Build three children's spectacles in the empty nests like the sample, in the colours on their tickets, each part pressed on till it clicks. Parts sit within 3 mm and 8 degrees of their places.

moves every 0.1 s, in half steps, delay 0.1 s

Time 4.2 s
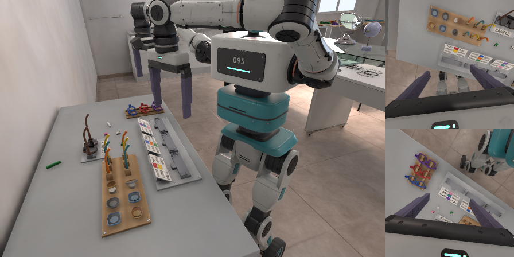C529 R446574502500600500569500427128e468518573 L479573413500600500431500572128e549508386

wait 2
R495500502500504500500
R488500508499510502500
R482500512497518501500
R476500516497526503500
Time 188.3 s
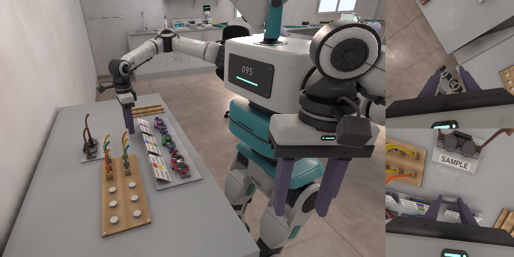C529 R428619467499600500456499590049e467538531 L540581322500600500400500505060e607544306

R574490423499508497500
R574496423499506497500
R574498423498506499500e479482447
R576502424500508500500e478478439
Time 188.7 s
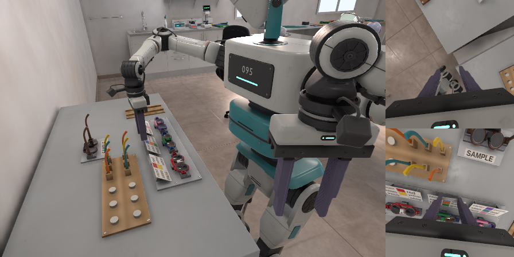C529 R445617449500600500461500592049e463535522 L540581322500600500400500505060e607544306

R576506424
R574508423498504499500
R574510423498506499500
R573510427
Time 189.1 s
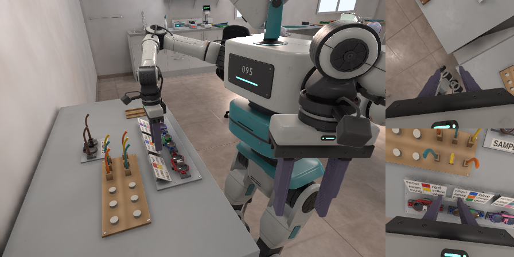C529 R461618432499600500465499594049e458532507 L540581322500600500400500505060e607544306

R563508435499502497500
R551508446e497494436
R535512463
R521514476
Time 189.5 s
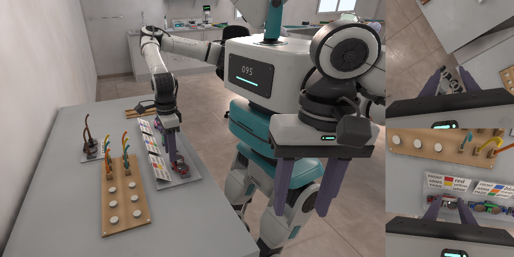C529 R475621419500600501466500594049e456531489 L540581322500600500400500505060e607544306

R511510489
hold
hold
hold
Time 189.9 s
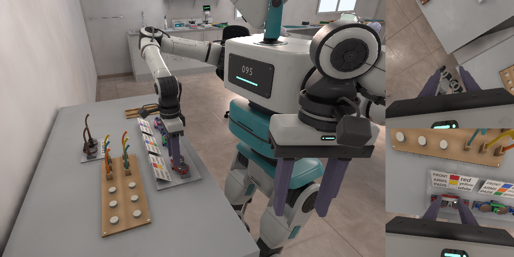C529 R477622417500600500466500594050e456531485 L540581322500600500400500505060e607544306

R495502502499504502500
R491504505499508502500
R494508504
R499510502
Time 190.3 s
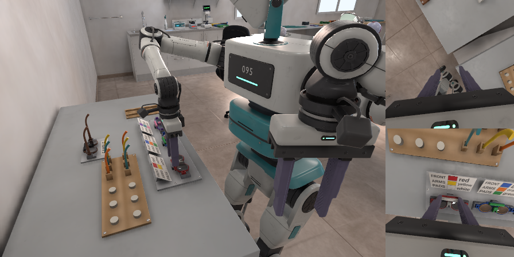C529 R476623417500600500470500595051e456531486 L540581322500600500400500505060e607544306

R500512500
R500512500
R500510500
R500508500
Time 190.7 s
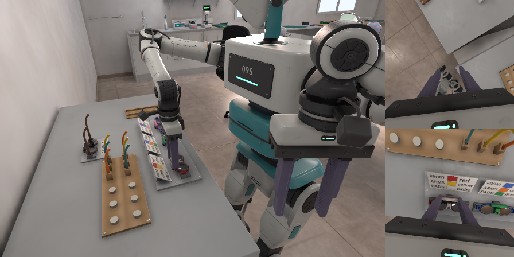C529 R476625418500600500470500595051e455533486 L540581322500600500400500505060e607544306

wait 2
R500508500
R500514500
R500520500
R500524500
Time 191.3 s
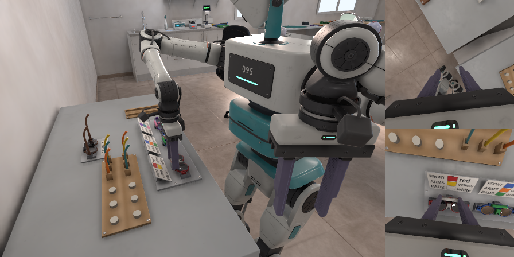C529 R476626418499600500470500595051e455534485 L540581322500600500400500505060e607544306

R500526500
R499522502
R499510502
R500496500
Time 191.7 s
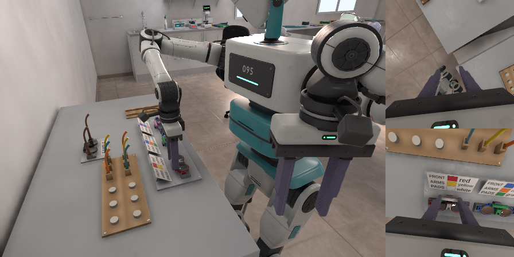C529 R476626418499600500470500595051e455534485 L541581322500600500400500505060e607544306

R500494500
hold
hold
hold
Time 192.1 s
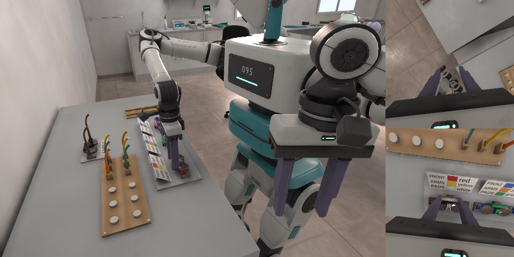C529 R476626418500600500470500595051e455533486 L540581322500600500400500505060e607544306

R500502500
R500504500500500500510
R500504500500500500509
hold
hold
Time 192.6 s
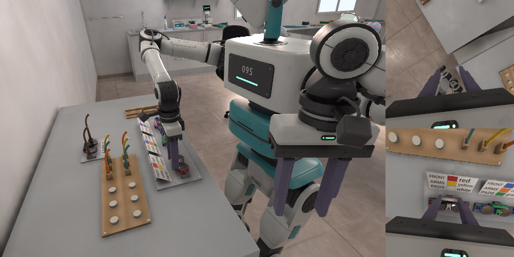C529 R476626418500600500470500595051e455534486 L540581322500600500400500505060e607544306

R500498500
R497482501
R494466499500500500467
R484468497
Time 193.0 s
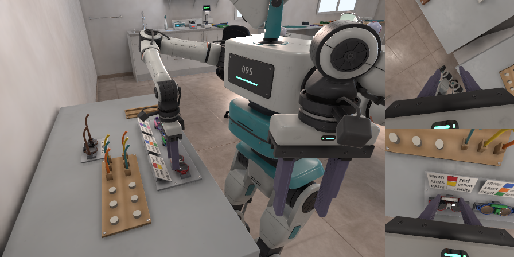C529 R475625418500600500470500595060e455533486 L540581322500600500400500505060e607544306

R467478495
R437484490499498502500
R412486488
R409492489500498504500e500500500
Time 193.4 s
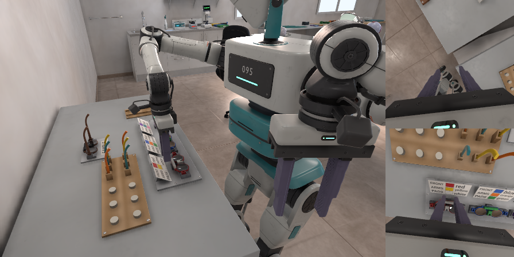C529 R467619416499600499469500595027e456531488 L540581322500600500400500505060e607544306

R420500489
R439510489498498504500
R455520494
R476514496
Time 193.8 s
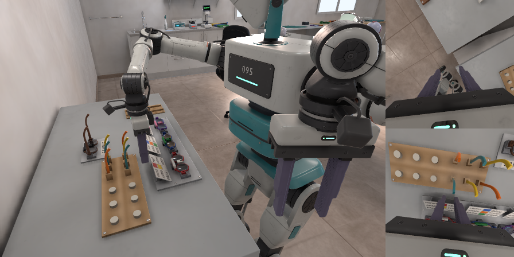C529 R449619414497600499468500595027e455534487 L540581322500600500400500505060e607544306

hold
hold
hold
R475510492
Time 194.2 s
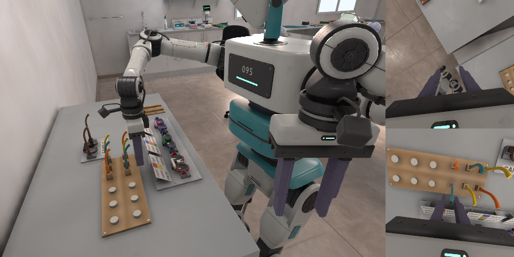C529 R447620414497600499468500595027e455534487 L540581322500600500400500505060e607544306

R451518483
R450516481
R461508485
R479502493
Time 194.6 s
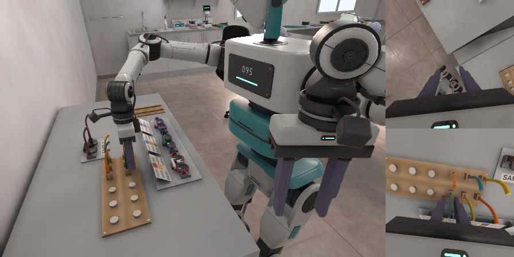C529 R439623411497600499468500595027e455537483 L540581322500600500400500505060e607544306

hold
hold
R500500500500500500473
hold
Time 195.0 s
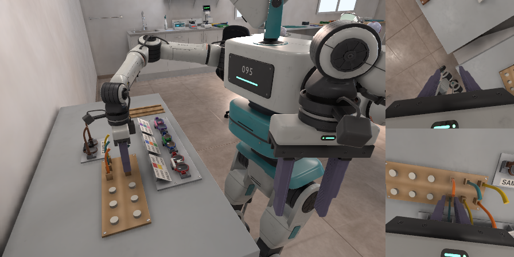C529 R436623410497600499468500595027e455538482 L540581322500600500400500505060e607544306

hold
hold
hold
hold
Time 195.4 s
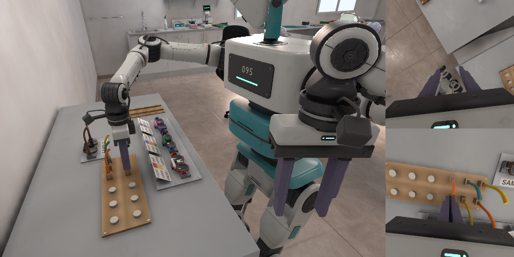C529 R436623410497600499468500595005e455538482 L540581322500600500400500505060e607544306

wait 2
R500474500
R500448500
R504450502
R511466505
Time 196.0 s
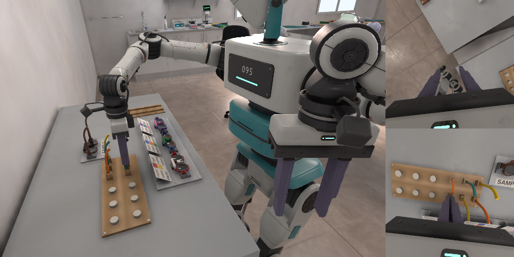C529 R436616410497600499468500595005e455536482 L540581322500600500400500505060e607544306

R527476518
R542482533
R550486556e505478559
R551490579502500496500e509482580
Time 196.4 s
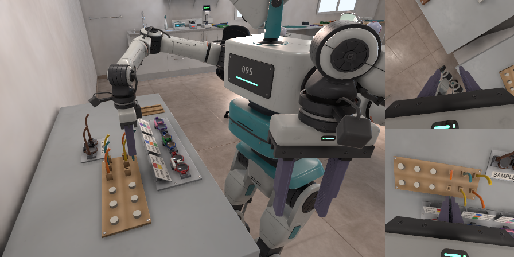C529 R445611417496600499467500595005e456530492 L540581322500600500400500505060e607544306

R541496592e513492591
R529500600
R521502603
R515504602503500497500
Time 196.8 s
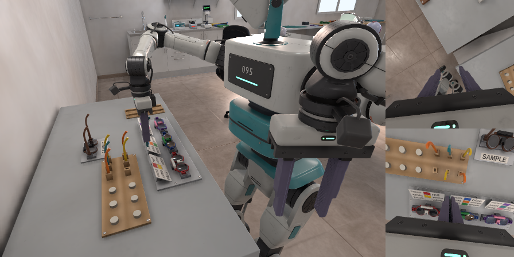C529 R451610436497600499468501595005e459529508 L540581322500600500400500505060e607544306

R510506602
R510510604502500496500
R510510604
R511508601
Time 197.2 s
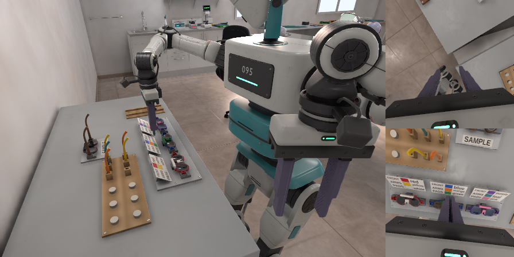C529 R454612462499600499468501595005e471537536 L540581322500600500400500505060e607544306

R512508590503500499500
R511508576
R511508561
R509508545
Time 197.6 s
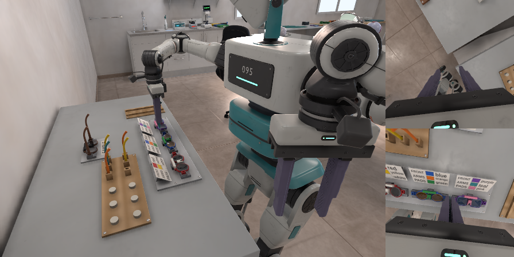C529 R457614478500600499468501595005e481544547 L540581322500600500400500505060e607544306

R505506524
hold
R500500500
hold
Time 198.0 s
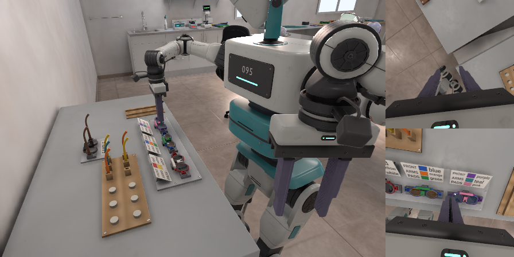C529 R458615482500600500468500595005e486547552 L540581322500600500400500505060e607544306

hold
R501508498
R503516499
R502518501
R502518501
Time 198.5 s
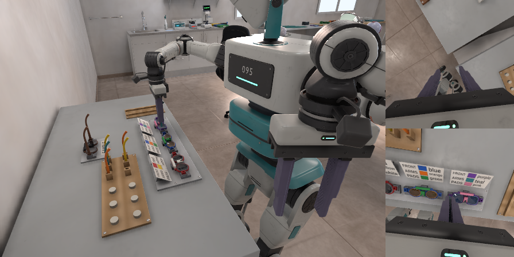C529 R458617482500600500468500595005e486547552 L540581322500600500400500505060e607544306

R500514500
R498508499
R500504500
hold
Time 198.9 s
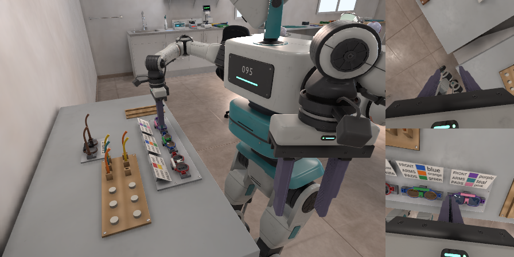C529 R458619482500600500468500595005e486548552 L540581322500600500400500505060e607544306

hold
hold
R500508500
R500514500
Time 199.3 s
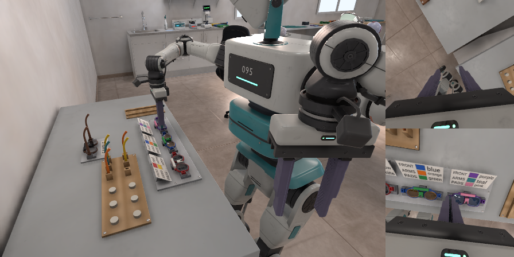C529 R458620482500600500468500595005e486548552 L540581322500600500400500505060e607544306

R500518500
R500522500
R500524500
R500522500
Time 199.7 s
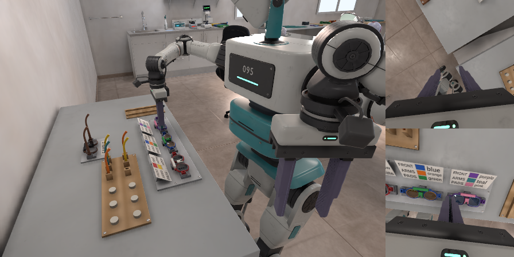C529 R458620482499600501468499595005e486547551 L541581322500600500400500505060e607544306

R500508500
R500496500
R500494500
hold
hold
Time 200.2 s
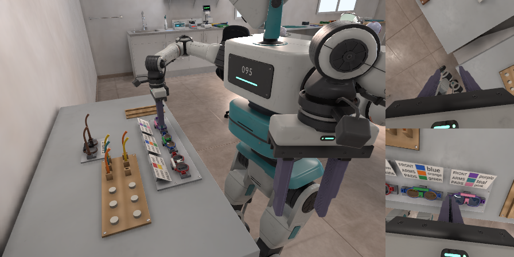C529 R458619482500600500468500595005e486548552 L540581322500600500400500505060e607544306

hold
R500502500
R500504500500498500513
R500504500
hold
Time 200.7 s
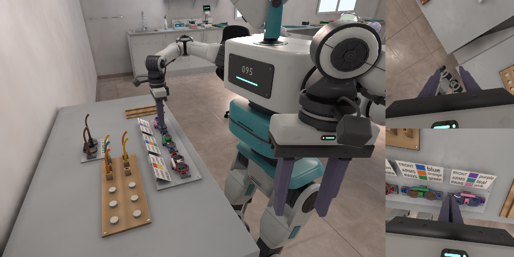C529 R458620482500600500467500594009e486548552 L540581322500600500400500505060e607544306

hold
R500498500
R496490498
R492484494
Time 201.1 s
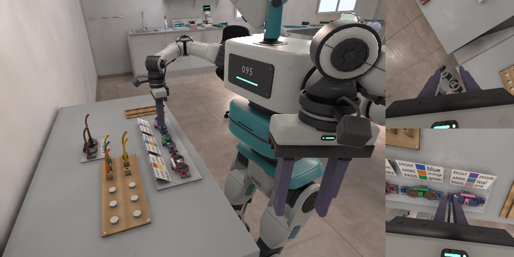C529 R458619482500600500467500594018e486548552 L540581322500600500400500505060e607544306

R480486487
R466490477e470476474
R454494454e449462452
R449496432499502502509e437462434
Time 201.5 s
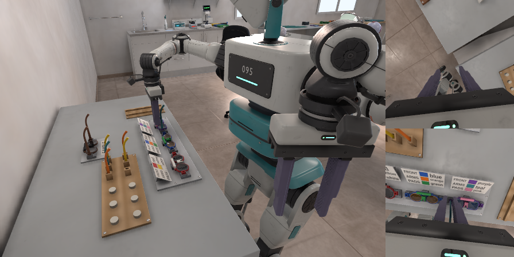C529 R452616478500600500467500594018e482545548 L540581322500600500400500505060e607544306

R461498414e436464425
R476496405498500504500
R486498400
R495504400
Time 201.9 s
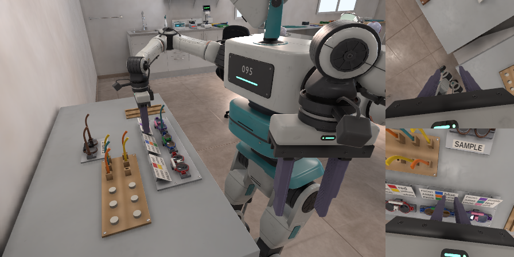C529 R444616456499600500467500595027e465535527 L540581322500600500400500505060e607544306

R499508400498500504500
R500508404e468490412
R498510414e476492418
R495512426e482498429
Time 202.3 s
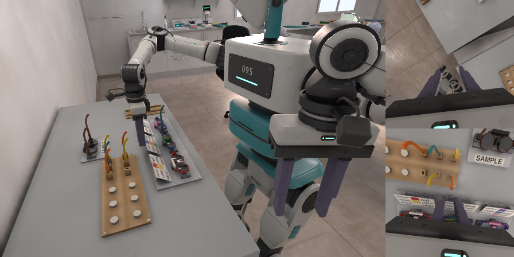C529 R444617437497600500467499595027e459533511 L540581322500600500400500505060e607544306

R494514443
R494514458
R495508476
hold
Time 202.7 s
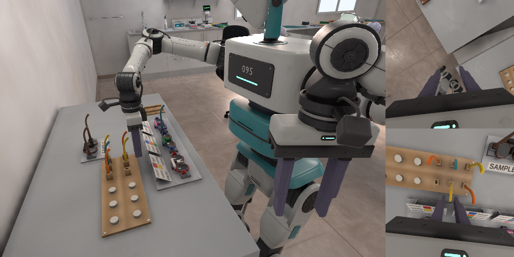C529 R443620425497600500467499595027e456534498 L540581322500600500400500505060e607544306

hold
hold
hold
R475510492
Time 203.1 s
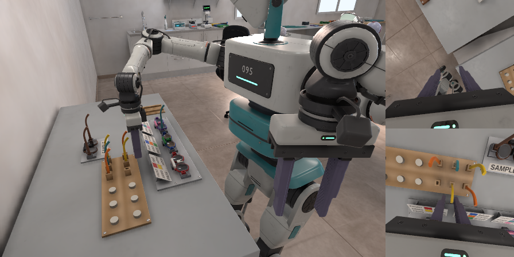C529 R443620425497600499467500595027e456534497 L540581322500600500400500505060e607544306

R452518484
R451516483
R460508487
R479502493
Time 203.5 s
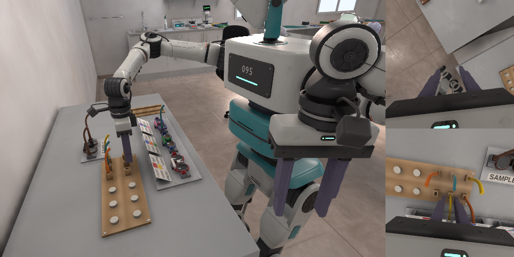C529 R433623421498600500467500594027e455537492 L540581322500600500400500505060e607544306

hold
hold
R500500500497502501473
hold
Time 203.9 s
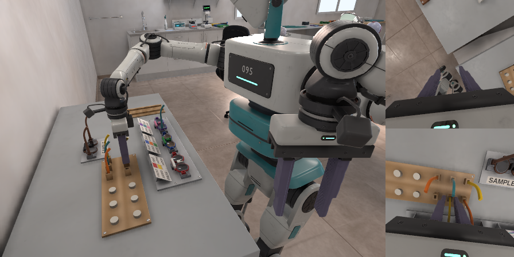C529 R432623421497600499467500595027e454537491 L540581322500600500400500505060e607544306

R500500500500500500500
hold
hold
hold
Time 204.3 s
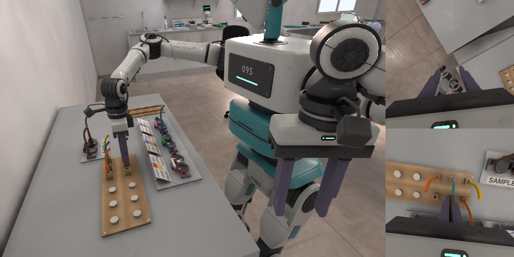C529 R432623421497600499468500595005e455537492 L540581322500600500400500505060e607544306

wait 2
R500474500
R500450500
R504450500
R511464496
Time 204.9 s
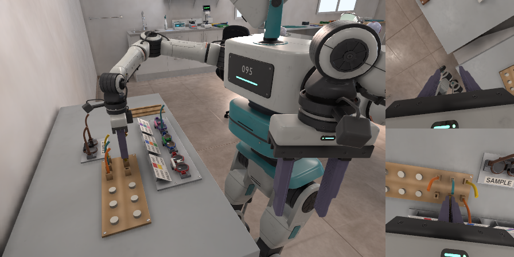C529 R432618421497600499468500595005e455535493 L540581322500600500400500505060e607544306

R528478490
R550484485
R575486478501500498500e506478487
R591488471
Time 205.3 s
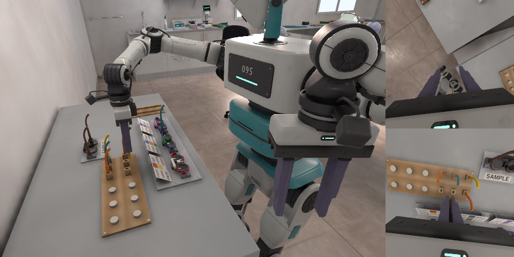C529 R439612419497600499468500595005e456532493 L540581322500600500400500505060e607544306

R598494470502500496500
R598500470
R598506470
R595510471502500496500
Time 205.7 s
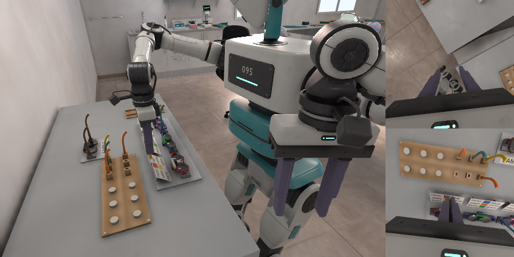C529 R459610413498600499468500595005e457528486 L540581322500600500400500505060e607544306

R585512473
R575512478
R558512481
R543512486
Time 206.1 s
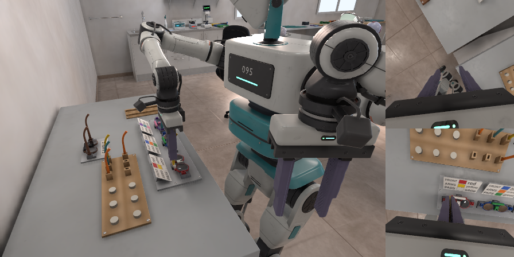C529 R479613407499600500468499595005e458527476 L540581322500600500400500505060e607544306

R523508492
hold
hold
hold
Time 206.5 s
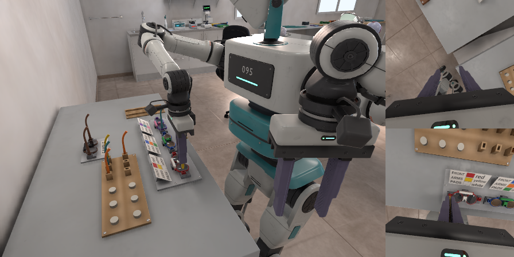C529 R485615405500600500468500595005e459527472 L540581322500600500400500505060e607544306

R500508500
R500516500498498499500
R500518500
R500518500
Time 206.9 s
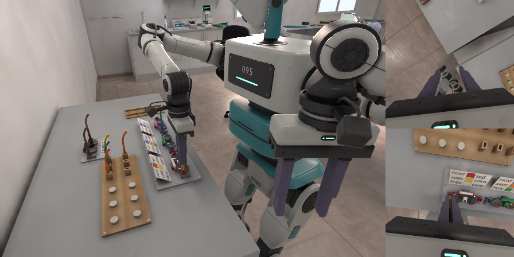C529 R484617405500600499467501594005e458528472 L540581322500600500400500505060e607544306

R500514500e501502494
R500510500e502498494
hold
hold
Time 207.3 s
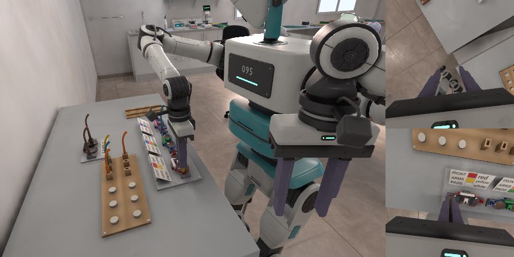C529 R485619405500600499467501594005e458529472 L540581322500600500400500505060e607544306

hold
R500508500
R500514500
R500518500
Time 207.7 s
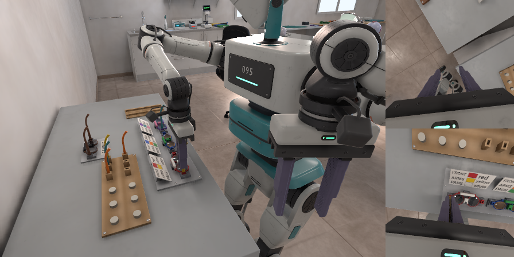C529 R485620405500600499467501594005e458529472 L540581322500600500400500505060e607544306

R500524500
hold
R500522500
R500510500
R500496500
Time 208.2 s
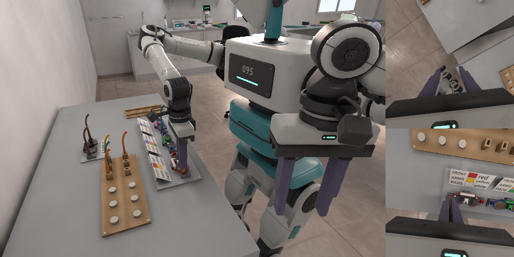C529 R485620405500600500467500594005e458529471 L540581322500600500400500505060e607544306

R500494500
R500494500
hold
hold
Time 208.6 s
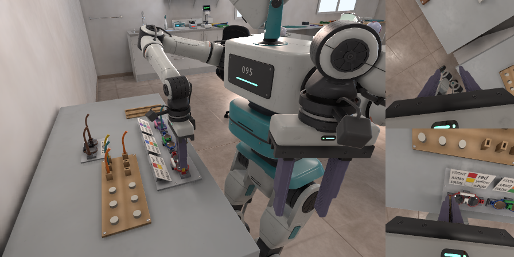C529 R485619405500600499467501594005e458529472 L540581322500600500400500505060e607544306

R498504499
R500506500500500500513
hold
R500502500
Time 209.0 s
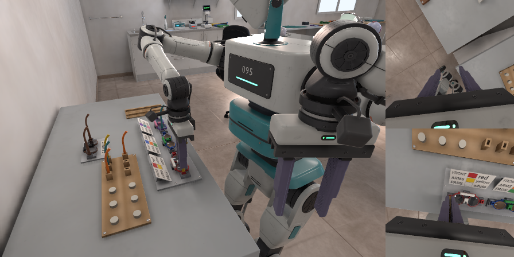C529 R485620405500600499467501594005e458529472 L540581322500600500400500505060e607544306

hold
R498498499
R494490498
R488482497
